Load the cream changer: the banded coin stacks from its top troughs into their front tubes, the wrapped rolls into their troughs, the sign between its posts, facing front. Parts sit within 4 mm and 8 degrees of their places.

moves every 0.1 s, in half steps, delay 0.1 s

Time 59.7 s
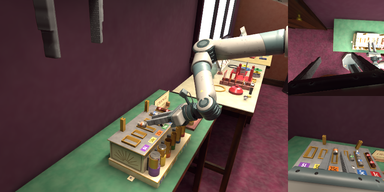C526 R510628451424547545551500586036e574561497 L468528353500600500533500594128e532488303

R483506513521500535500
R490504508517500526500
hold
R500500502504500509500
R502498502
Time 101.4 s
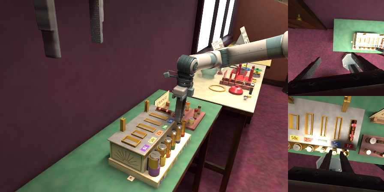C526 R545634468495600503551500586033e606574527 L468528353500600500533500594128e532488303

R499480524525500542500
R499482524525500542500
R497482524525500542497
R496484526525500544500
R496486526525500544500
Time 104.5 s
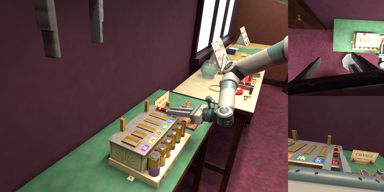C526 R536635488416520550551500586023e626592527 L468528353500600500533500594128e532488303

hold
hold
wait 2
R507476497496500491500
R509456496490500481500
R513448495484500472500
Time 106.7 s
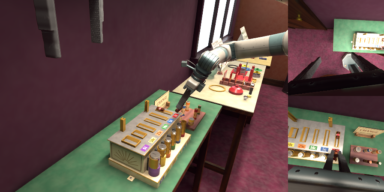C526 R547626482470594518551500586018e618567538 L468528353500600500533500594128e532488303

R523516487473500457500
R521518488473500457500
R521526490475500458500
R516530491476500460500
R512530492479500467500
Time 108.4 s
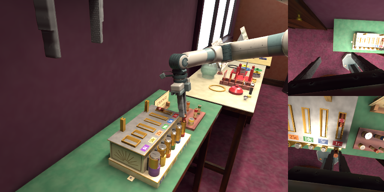C526 R552637479518598490551500586018e611568533 L468528353500600500533500594128e532488303

R502520500
hold
hold
R502500498500500500500
hold
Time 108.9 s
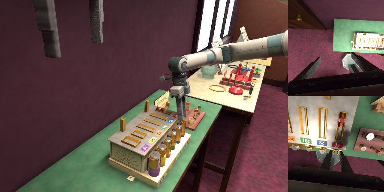C526 R552640479518598490551500586030e612570533 L468528353500600500533500594128e532488303

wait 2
R502480500506500510500
R502466502512500521500
R495460505518500531500
R490464508522500538500
R483472511524500540500
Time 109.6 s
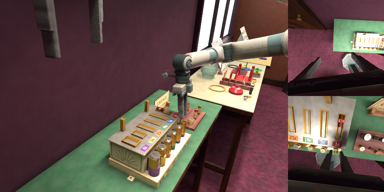C526 R552636479509599495551500586030e614568535 L468528353500600500533500594128e532488303

R479476512525500542500
R477478511525500544500
R477480513525500544500
R479482514525500544500
R476484515525500542500
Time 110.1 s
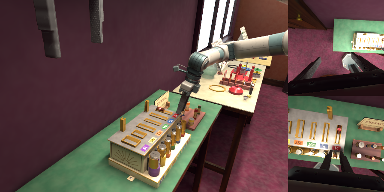C526 R548632482480597512551500586030e618567537 L468528353500600500533500594128e532488303

R477486513525500542500
R474488515525500542500
R474490515525500544500
R474492517525500544500
R474494517527500545500
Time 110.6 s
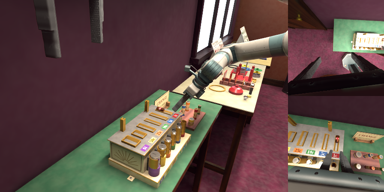C526 R542629485453583528551500586030e620571537 L468528353500600500533500594128e532488303

R472494516527500545500
R472496516527500545500
R471498518525500544500
R471498518525500544500
R471500518525500542500
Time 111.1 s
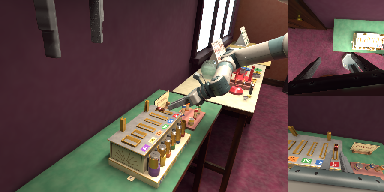C526 R536629488431559542551500586030e623579534 L468528353500600500533500594128e532488303

R472502516525500542500
R474502515525498542500
R481504510521498535500
R490504508517498526500
R497502505511500517500
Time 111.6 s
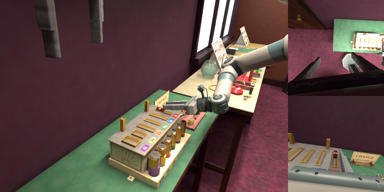C526 R530630492418529549551500586030e626587530 L468528353500600500533500594128e532488303

R500500502
hold
hold
hold
hold
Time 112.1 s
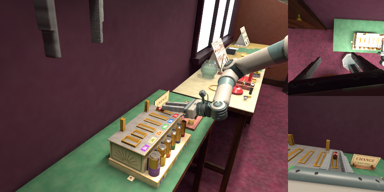C526 R529630492416521550551500586030e626590529 L468528353500600500533500594128e532488303

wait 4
R495508503500500500492
R490520506e491500496
R488526508
R490524506
R495516503
hold
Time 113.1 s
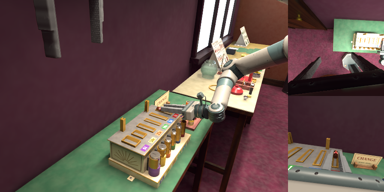C526 R527634493416521550551500586022e625590528 L468528353500600500533500594128e532488303

hold
R502500500500500500478
hold
R502498500
hold
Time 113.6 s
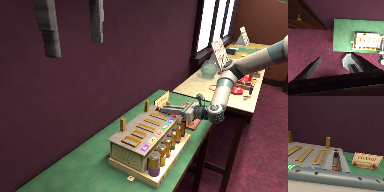C526 R527635494416521550551500586018e625591528 L468528353500600500533500594128e532488303

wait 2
R506474499495500493500
R509454496489500483500
R516450493484500472500
R523462487479500465500
R528474484476500460500
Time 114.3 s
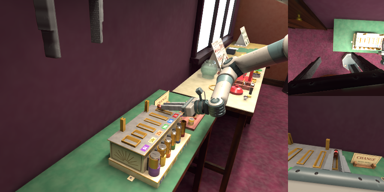C526 R528630493418530549551500586018e625586531 L468528354500600500533500594128e532488303

R531480480475500458500
R531484480475500458500e481448520
R533484481475500458500
R533486481475500458500
R535488479473500455500
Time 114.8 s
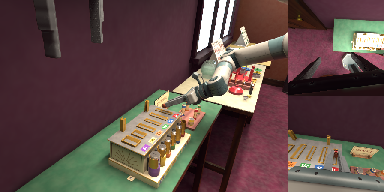C526 R534626490431559541551500586018e622577535 L468528353500600500533500594128e532488303

R535492479473500455500
R535492479473500457500
R535496479473500457500
R535500479473500457500
R535504479473500455500
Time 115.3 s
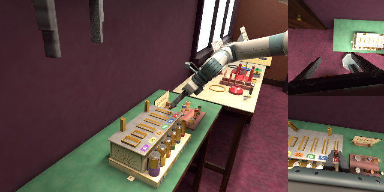C526 R540625486453584528551500586018e619568538 L468528353500600500533500594128e532488303

R537506480473500455500
R536508477473500455500
R538512478475500458500
R535516479475500458500
R533520481475500458500
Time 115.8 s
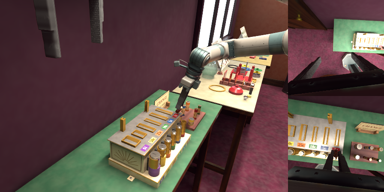C526 R547627482482598511551500586018e616564538 L468528353500600500533500594128e532488303

R528526484475500458500
R521530488474500459500
R514530491479500467500
R510524494483500474500
R507516497
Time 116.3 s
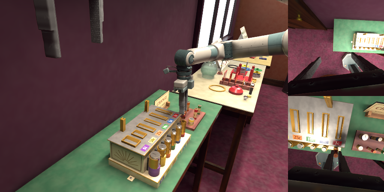C526 R552632479509599495551500586018e613566535 L468528353500600500533500594128e532488303

hold
hold
hold
hold
hold
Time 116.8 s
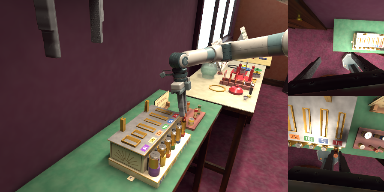C526 R552635479518598489551500586018e611567534 L468528353500600500533500594128e532488303

hold
R500506500
R500514500
R502522500
R502524500500500500512
R502518500
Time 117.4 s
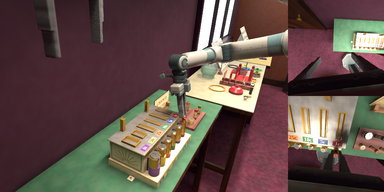C526 R552637479518598490551500586018e611568533 L468528353500600500533500594128e532488303

hold
hold
hold
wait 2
R510468508498500498500
R522444523
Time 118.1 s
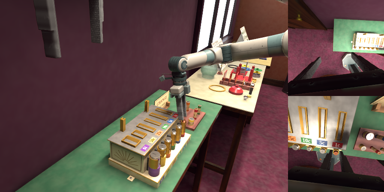C526 R552639479518598489551500586030e611569533 L468528353500600500533500594128e532488303

R537440555497500495500
R552462587496500491515
R562500608494500490500
R563536614492500488500e572492536
R562568608494500490500e564504526
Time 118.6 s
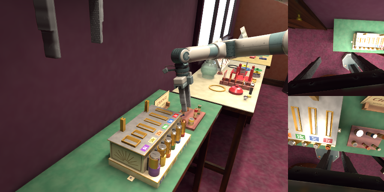C526 R559632491522597487551500586045e620564539 L468528353500600500533500594128e532488303

R556586598496500491500
R550598587495500493500
R545602575497500493500
R535592555
R523574534498500498500
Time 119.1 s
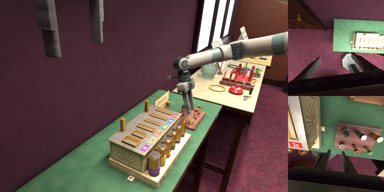C526 R570649510528594483551500586045e632567543 L468528354500600500533500594128e532488303

R513546517
hold
hold
hold
hold
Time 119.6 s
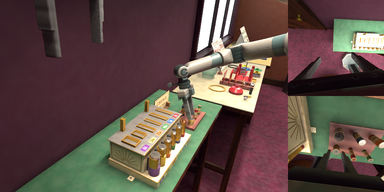C526 R573659515529594482551501586045e633570543 L468528354500600500533500594128e532488303

hold
hold
R500498498
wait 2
R500518498
R500540498
R502554498
R502552498
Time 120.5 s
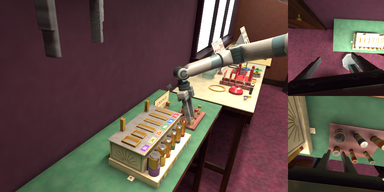C526 R572662515529594482551501586045e633572542 L468528354500600500533500594128e532488303

R502536500
R502518498502498500500
hold
R502500498500500500476
R500498498500500500500
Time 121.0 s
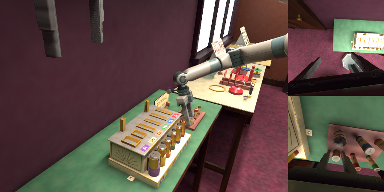C526 R572668515529594483551500586043e632575540 L468528354500600500533500594128e532488303

hold
R500498498
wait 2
R500470498503500505500
R498440498506500510500
R494402490510500519500
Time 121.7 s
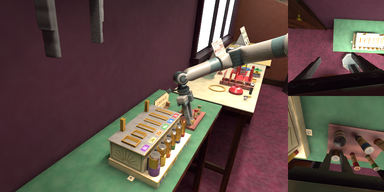C526 R572667515529594484551499586030e632575540 L468528354500600500533500594128e532488303

R487382483515500526500e535440534
R474370470518500531500
R460372456517500533500
R449378444517500533500
R438388435519500533500
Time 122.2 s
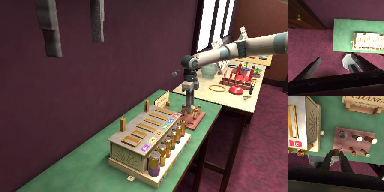C526 R568646511512599493550500586030e638564546 L469528354500600500533500594128e532488303

R427406424521500535500
R416424416522500540500
R408442406524500542500
R405458401525500544500
R402472398525500544500
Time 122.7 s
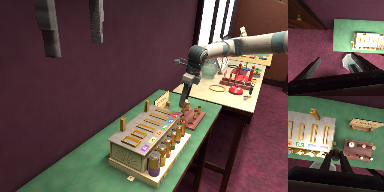C526 R551627494484598510551499586030e629562544 L468528354500600500533500594128e532488303

R400482398525500544500
R400490398525500544500
R400494396525500544500
R400498396525500544500
R400500396525500544500
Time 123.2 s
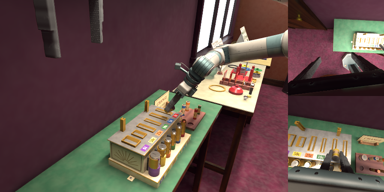C526 R530625474455585527551499586030e607570530 L468528353500600500533500594128e532488303

R400500396525500544500
R402502396525498544500
R402502398527498545500
R405506403527498545500
R413510411525500542500
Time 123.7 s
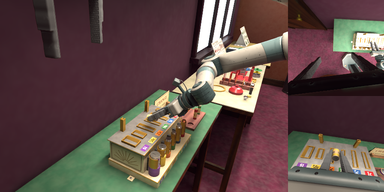C526 R509626453432562540551500586030e589579507 L468528353500600500533500594128e532488303

R427516424524500540500
R452520448521500535500
R475522474517498526500
R492516492511498517500
hold
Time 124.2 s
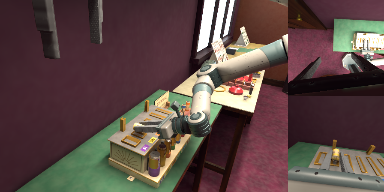C526 R497629440420537548551500586030e581587487 L468528353500600500533500594128e532488303

hold
hold
hold
hold
hold
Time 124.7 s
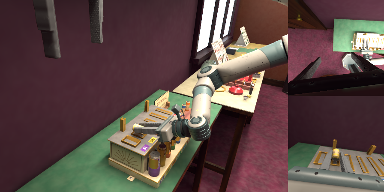C526 R497630441419534548551500586030e581588486 L468528353500600500533500594128e532488303

hold
R505498505
hold
R505496503
hold
hold
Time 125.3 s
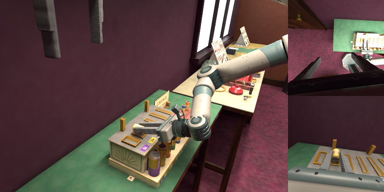C526 R497630441419534548551500586030e581588486 L468528353500600500533500594128e532488303

hold
R504506501
R504514501
R506520501
R504518501500500500510
R504512501
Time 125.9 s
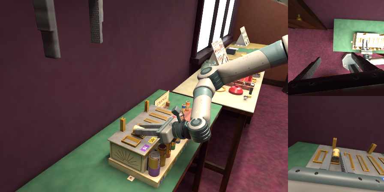C526 R497633441419534548551500586035e582589486 L468528353500600500533500594128e532488303

hold
hold
hold
hold
R507472504495500493500
R514446509489500483500
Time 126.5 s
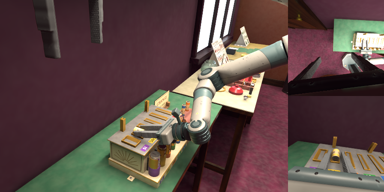C526 R497634441419534548551500586040e582590485 L468528353500600500533500594128e532488303

R530438533482500471500
R547452557477500464500e516448585
R560470581476500460500
R568482593475500458500
R570490599475500458500
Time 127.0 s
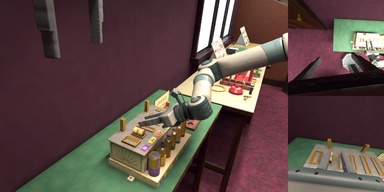C526 R503626448428554543551500586040e584582498 L468528353500600500533500594128e532488303

R572492602475500458500
R572492600475500458500
R572492600475500458500
R572492602475500458500
R572494602475500458500
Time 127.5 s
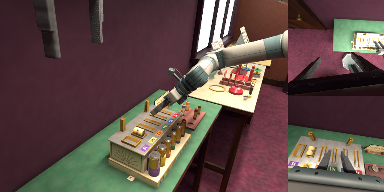C526 R516624466445577532551500586040e597573520 L468528353500600500533500594128e532488303

R572496602475500458500
R572498600475500458500
R572502600475502458500
R574508600475502456512
R574516602473500455500
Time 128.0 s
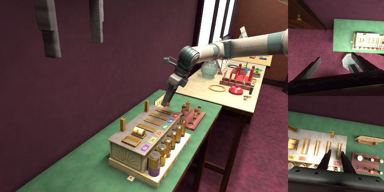C526 R531624489474595515551500586040e612563535 L468528353500600500533500594128e532488303

R574526602473500457500
R572542600474500459500
R571558596476500460500
R567576588479500465500
R558590578481500467500
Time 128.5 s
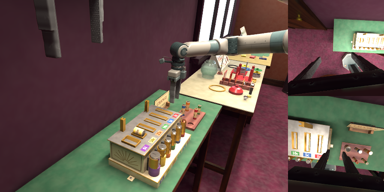C526 R545631510504600497551500586052e623561542 L468528354500600500533500594128e532488303

R552602569484500470500
R545604557486500472500
R532592540489500477500
R521572525491500484500
R510542512496500491500
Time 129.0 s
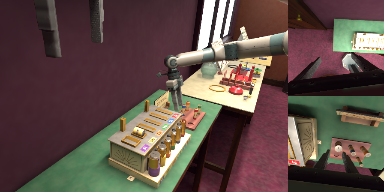C526 R555651524525596485551500586052e622568539 L468528354500600500533500594128e532488303

R505520503499500496500
hold
R502500498
hold
hold
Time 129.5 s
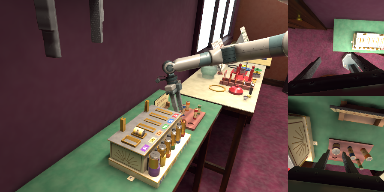C526 R556656525529594483551500586052e619571537 L468528354500600500533500594128e532488303

hold
hold
R498498498
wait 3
R502496498
hold
hold
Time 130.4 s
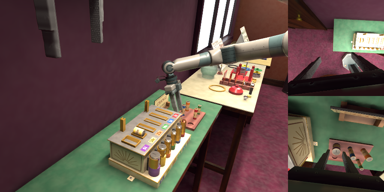C526 R556656525529594483551500586052e619571536 L468528354500600500533500594128e532488303

R502514498
R502530498
R502546498
R502550498
R502548498
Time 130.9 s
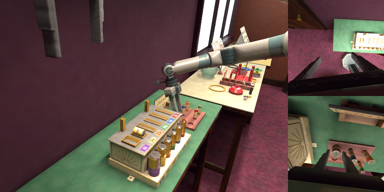C526 R556661525529594483551500586052e618572535 L468528354500600500533500594128e532488303

R502538498
R502524498
hold
hold
R502500498500500500476
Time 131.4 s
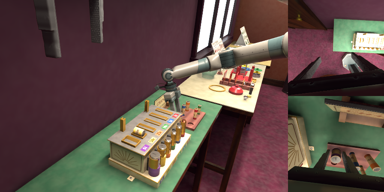C526 R556668525529594483551500586052e617576533 L468528354500600500533500594128e532488303

hold
R502498498
hold
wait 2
R502470498501500504500
R500438498504500509500e521468527
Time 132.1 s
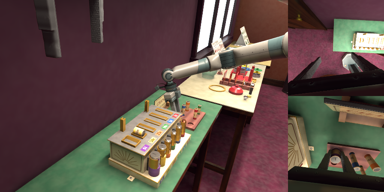C526 R556668525529594483551500586038e617576533 L468528354500600500533500594128e532488303

R495400493510500519500e543450544
R491374484515500526500e550438550
R481366467518500531500
R472366451518500531500
R459374436518500531500
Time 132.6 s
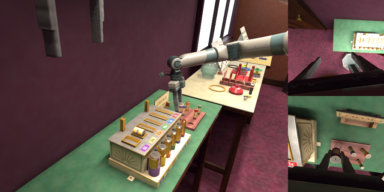C526 R554648522514599492551500586038e626567541 L469528354500600500533500594128e532488303

R451384426517500533500
R443400414519500535500
R438418402520500537500
R430438390522500538500
R425454385522500540500
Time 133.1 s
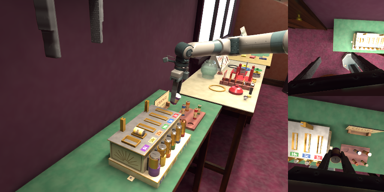C526 R543628506490599506551500586038e626561543 L468528354500600500533500594128e532488303

R422466380522500540500
R420476380522500540500
R420486378522500538500
R422492378522500538500
R422496378520500537500
